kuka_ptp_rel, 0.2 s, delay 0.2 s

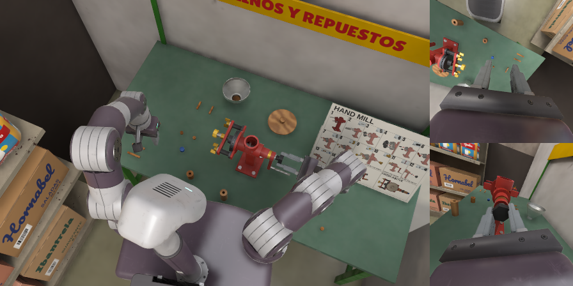R joints 42 87 12 73 -117 -93 161, 401 -229 159, 26 97 0, 87 -23 44, 32. L joints 6 -5 16 127 0 43 -5, 315 213 383, -1 0 -100, 0 100 0, 42. Torso joints 813. Base. Camera -156 -129 1515, 39 10 -91, 17 -98 -4

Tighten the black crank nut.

R: PTP_REL {A1 -0.02, A2 -0.68, A3 1.97, A4 -1.69, A5 -0.03, A6 -0.44, A7 -23.91}
R: GRIP(43.2)
